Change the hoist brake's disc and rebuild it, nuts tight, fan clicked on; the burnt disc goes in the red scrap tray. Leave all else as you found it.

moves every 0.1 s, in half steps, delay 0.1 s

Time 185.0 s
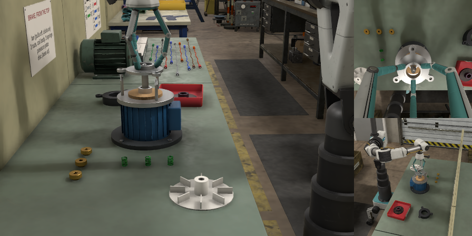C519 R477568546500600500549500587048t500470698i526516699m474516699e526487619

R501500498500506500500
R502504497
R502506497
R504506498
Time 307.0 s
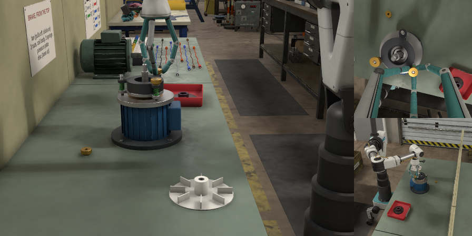C519 R484575560500600500541500591021t500484699i516507699m486511699e535501632

R504496498500618500500t500520493i471491489m522480489
R504496498500606500500t500521492i469490487m523478488e507494505
R504496498500598500500i469491487
R504496498500588500500
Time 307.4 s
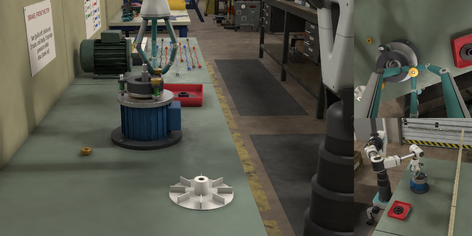C519 R484575560500600500586500551021t500484699i516507699m486511699e536499632

R504496498500574500500
R504496498500554500500i468492487m522477488
R504496498500538500500
R504496498500528500500
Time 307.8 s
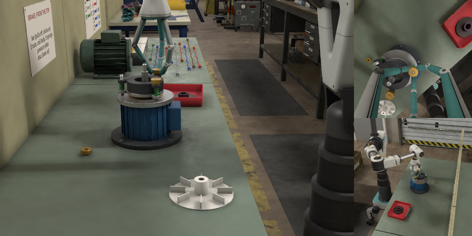C519 R484575560500600500598500519021t500484699i516507699m486511699e536499632

R504496498500524500500
R504496498500522500500i468493487m521476488
R502496497500522500500
R502496497502520501500i467494487
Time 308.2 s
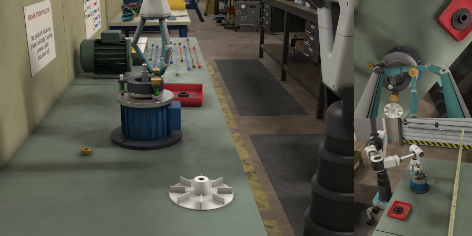C519 R484575560500600500600500507021t500484699i516507699m486510699e536499632

R502496497502520501500e505494503
R503496495500518500500i467494487m521475487
R505496496500518500500
R502496497500518500500
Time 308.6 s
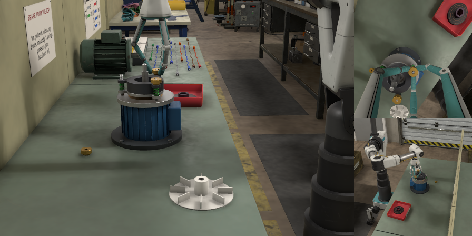C519 R484575560500600500600500497021t500484699i515507699m486510699e536498632

R502496497500518500500
R502496497500518500500i467495487m521475488
R502496497500518500500
R502496497500516500500
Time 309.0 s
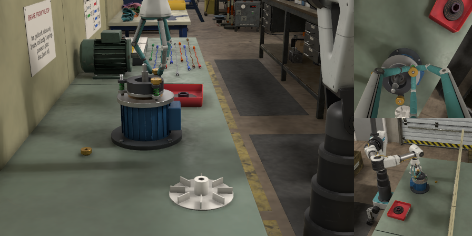C519 R484575560500600500599500487021t500484699i515508699m486510699e536498632

R503496495500516500500
R503496495500516500500t501521493i466496487m520474488
R503496495500516500500
R503496495500514500500
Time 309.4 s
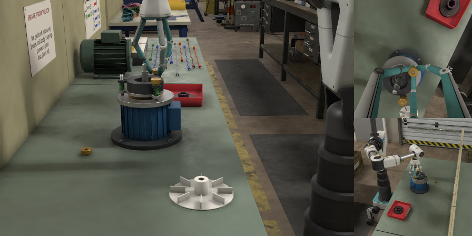C519 R484575560500600500598500479021t500484699i515508699m486510699e536498632

R503496495500514500500
R503496495500514500500
R503496495500514500500
R503496495500514500500
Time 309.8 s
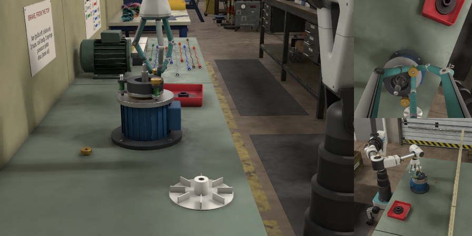C519 R484575560500600500596500473021t500484699i515508699m486510699e536498632

R503496495500514500500t501521493i466497487m520473488
R503496495500512500500
R502496497500512500500
R502498497500498500500
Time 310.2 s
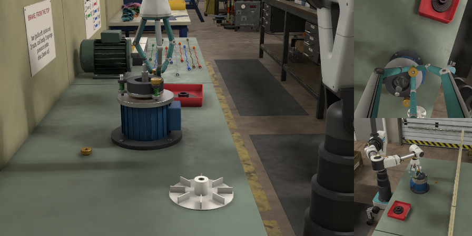C519 R484575560500600500594500467021t500484699i515508699m485509699e536498632

hold
hold
hold
hold
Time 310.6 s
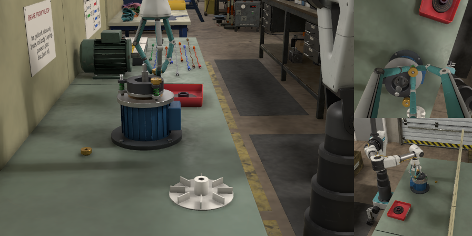C519 R484575560500600500595500469021t500484699i515508699m485509699e536498632

Rt501515495i476496492m517484492
Rt500504499i493499498m504494498
Rt500499500i500501500m499500500
Rt500499500i501501500
Rt500499500i501502500m498500500
R501494498t500498500i501502500m498501500
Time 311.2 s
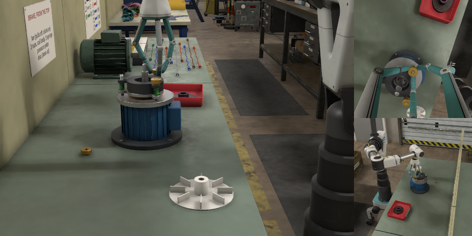C519 R484575560500600500595500469026t500481699i518509699m483510699e535498632

R503476500t500494500i504504500m495503500
R502456497500498503500t500491500i507504500m493504500
R494438488500488503500
R481430475502472501500t500497500
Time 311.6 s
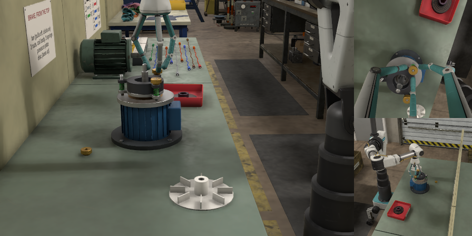C519 R484570560500600500595500470042t500472699i524513699m477514699e536497632

R454438451500450500500
R428454428500432500500
R411478411500420500500e416486414
R403502401500414500500e413492405
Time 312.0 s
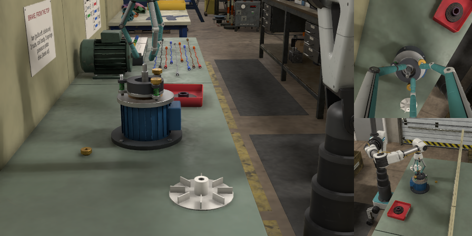C519 R474562550500600500600500502044t500472699i525514699m476514699e526493622

R400524399502412501500
R402540400500412503500
R407556403499412502500
R410570408499412502500
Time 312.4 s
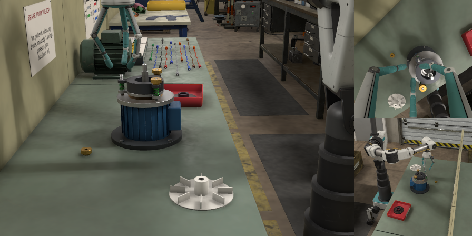C519 R458568535501600500587499548044t500472699i525514699m476514699e512495605

R419586417499412502500
R426598424499412502500
R435612435500412503500
R446620445500412503500
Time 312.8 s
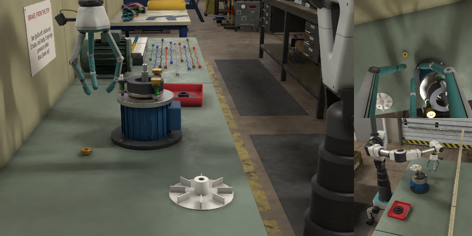C519 R446583522501600500555499584044t500472699i525514699m476514699e503504589

R461626458500416503500
R475622470499424502500
R487604484499444502500
R494580491499466502500
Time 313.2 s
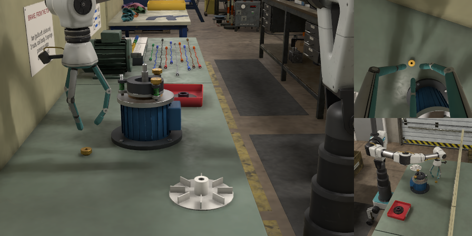C519 R440603517501600501515499599044t500472699i525514699m476514699e499515581

R500548497
R502524497499494502500
R502506497
hold
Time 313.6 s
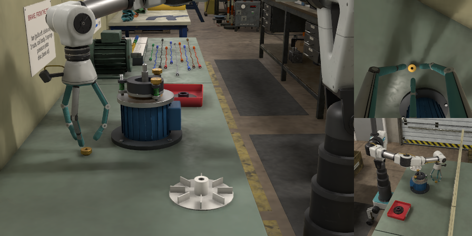C519 R439609516500600500508500600044t500472699i525514699m476514699e499519580

hold
R504516498
R506532495
R506542495
R503538495
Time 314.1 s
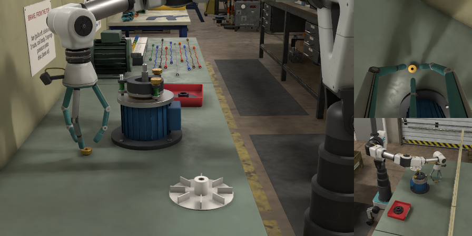C519 R440612516500600500508500600044t500472699i525514699m476514699e499521580

R502524497
hold
hold
hold
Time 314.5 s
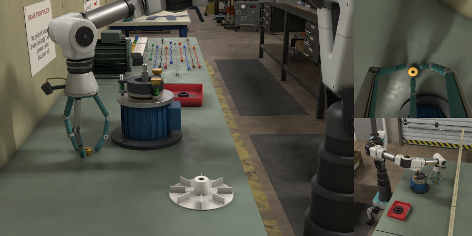C519 R440616516500600500508500600044t500472699i525514699m476514699e499523579

hold
Rt500503500i498499500m502499500
Rt500505500i496498500m504497500
Rt500505500i496498500
Rt500505500i496498500m504498500
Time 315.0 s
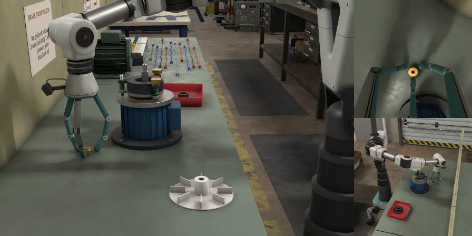C519 R440616516500600500508500600035t500476699i521512699m479512699e499523579

Rt500505500i496498500m504498500
Rt500505500i496498500m504498500
Rt500505500i496498500m504498500
Rt500505500i496498500m504498500
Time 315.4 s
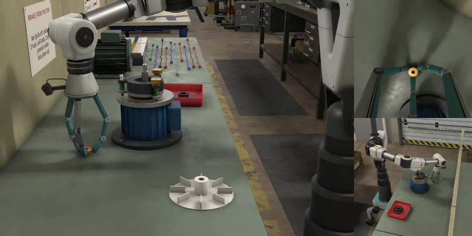C519 R440616516500600500508500600025t500482700i517510700m483510700e499523579

Rt500501500i499500500m501499500
Rt500505498i493496497m507495497
Rt500510496i487492495m514491495
Rt500514495i483489493m518489493
R503494500
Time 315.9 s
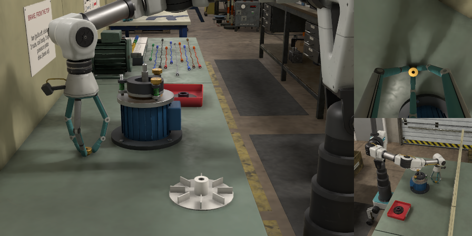C519 R440616516500600500508500600022t500484699i516509699m484509699e499523579

R503482500
R503464500500498500500i483490494
R504434501500490500500e500462507
R507406505502476501500
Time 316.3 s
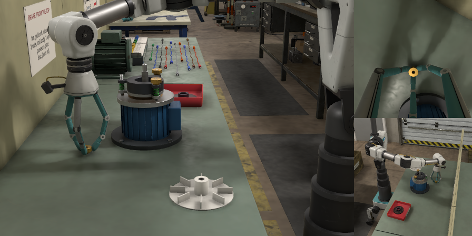C519 R440614516500600500508500600022t500484699i516509699m485509699e499520580

R515380518502446501500
R525368530500416500500
R537366548500390500500
R548370560501376498500
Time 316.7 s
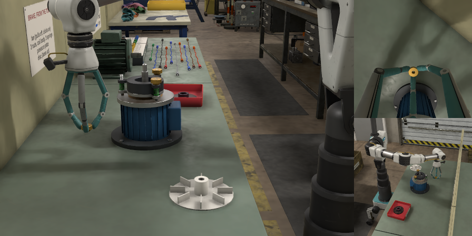C519 R442596519499600500476500597022t500484699i515509699m485509699e502510587

R556378573501370498500
R563388581501368498500
R567400589501368498500
R569416590501370498500
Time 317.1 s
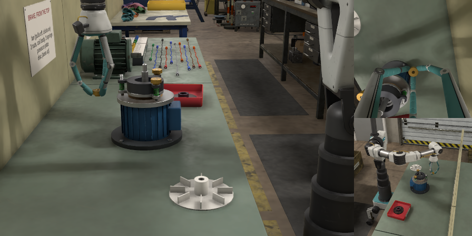C519 R451577531499600500419500558022t500484699i515509699m485509699e509502602

R562440582501378498500e555482582
R552462568501392498500
R537492545501424498500
R521510522501456498500
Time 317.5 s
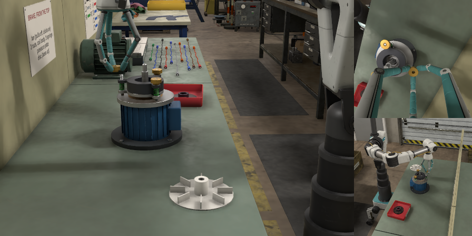C519 R460568544499600500400499497022t500484699i515509699m485509699e517500614

R510514507
hold
hold
hold
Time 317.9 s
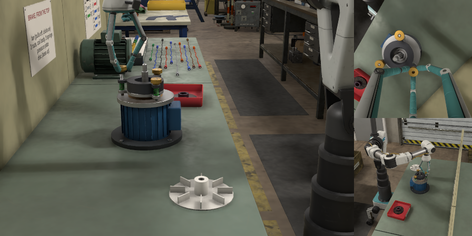C519 R462570546500600500401500484022t500484699i515509699m485509699e518501615

hold
R501498498
R500500497
R500502497
R501506496
R502510497
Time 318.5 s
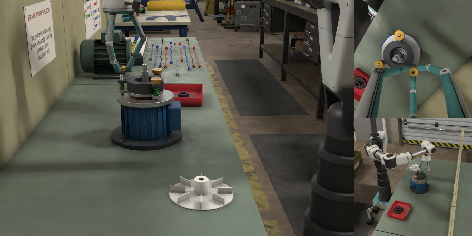C519 R461570546500600500401500484022t500484699i515509699m485509699e517501615

R502512497
R501512498
R501512498
R503512500
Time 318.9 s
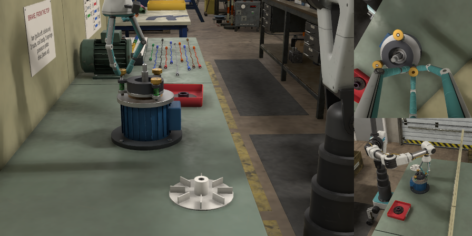C519 R461572546500600500401500484022t500484699i515509699m485509699e517502615

R504512498
R502510497
hold
R501502498
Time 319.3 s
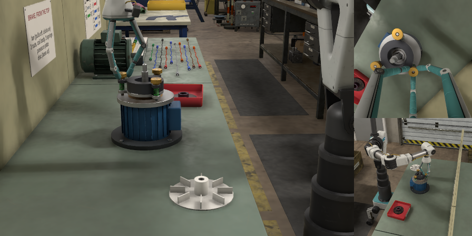C519 R461574546500600500401500484022t500484699i515509699m485509699e517503615

hold
R501502498
hold
R501502498500508500500
R501502498500550500500
R502502497500598500500
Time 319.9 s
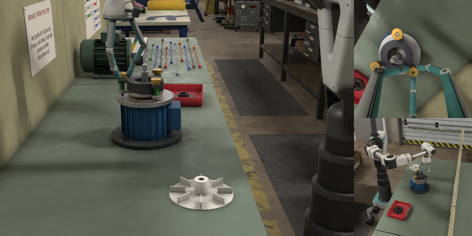C519 R461574546500600500401500486022t500484699i516509699m485509699e517503615

R502502497500636500500e503492502
R502502497500654500500
R502502497500660500500
R501502498500664500500
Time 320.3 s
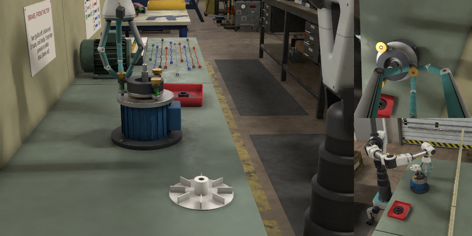C519 R461574546500600500416500554022t500484699i516509699m485509699e517502615

R501502498500664500500
R501502498500664500500t500512496i482492493e502490501
R501502498500664500500
R501502498500664500500
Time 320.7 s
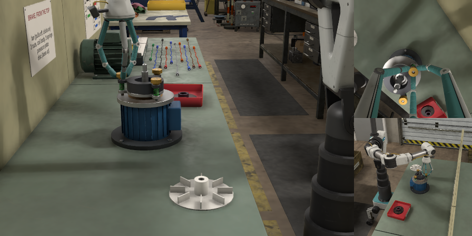C519 R461574546500600500489500599022t500484699i516509699m485509699e518500615

R501502498500664500500
R501502498500664500500
R503502500500664500500e503492500
R503502500500666500500
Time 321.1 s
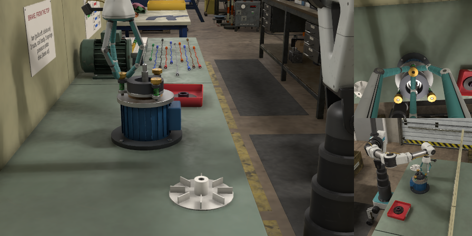C519 R461574546500600500571500571022t500484699i515509699m485509699e518499614

R503502500500666500500
R503502500500664500500e503488500
R503502500500664500500i483491494m517489493
R503502500500664500500
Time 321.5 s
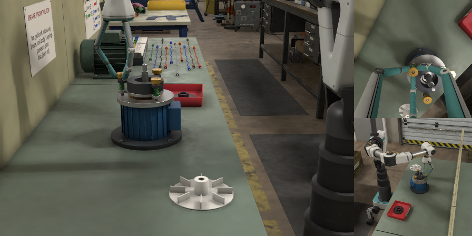C519 R461574546499600500599501488022t500484699i515509699m485509699e518497614

R503502500500664500500
R503502500500664500500e501492498
R504502498500664500500
R504502498500666500500e504486501
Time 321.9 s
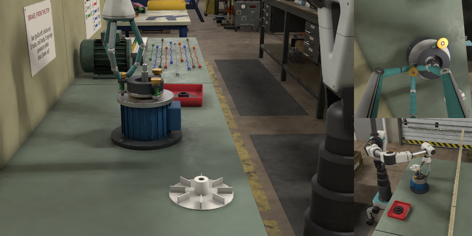C519 R461574546499600500553500415022t500484699i515509699m485509699e518495614

R504502498498666499500
R504502498498656499500
R501502498500614500500
R501502498500566500500
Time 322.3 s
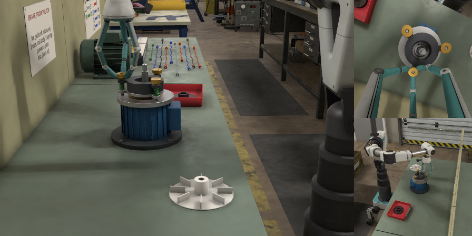C519 R461574546500600500469500405022t500483699i515509699m485509699e519493614

hold
hold
hold
hold
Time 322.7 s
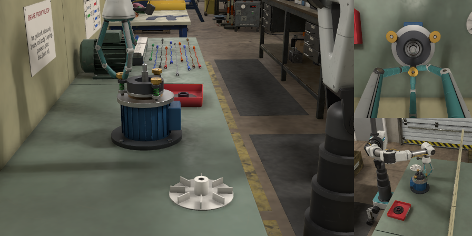C519 R461574546500600500451500413022t500483699i515509699m485509699e519493613

hold
R501498498
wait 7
R502500497t500509497i488494496m512493495
R502502497500492500500t500502499i497498499m503498499
R502502497500450500500t500499500i501500500m499500500
R501502498500402500500t500499500i501501500m499501500
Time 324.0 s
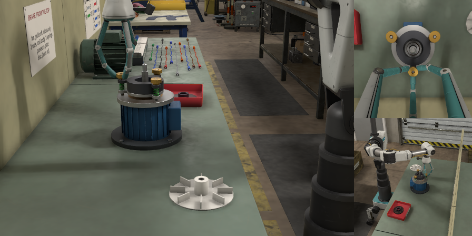C519 R461574546500600500453500412023t500482699i516509699m484509699e519493613

R501500498500364500500t500499500i502501500m499501500
R501498498502346501500t500498500i502501500m499502500
R502494497502340501500t500494500i505503500m495504500e501512506
R504494498502338501500t500492500i506504500m493504500
